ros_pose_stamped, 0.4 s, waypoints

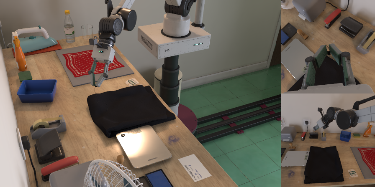R 624 -719 1131, 52 -48 -71, -68 -74 0, 7. Camera 1680 -1011 1825, -75 35 -56, 41 91 1
pose: {position: {x: 0.6239, y: -0.7190, z: 1.1307}, orientation: {x: 0.861, y: -0.336, z: 0.357, w: 0.137}}
gripper: {position: 0.0074}

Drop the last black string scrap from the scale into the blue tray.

pose: {position: {x: 0.4636, y: -0.7966, z: 1.1309}, orientation: {x: 0.825, y: -0.416, z: 0.342, w: 0.173}}
gripper: {position: 0.0059}
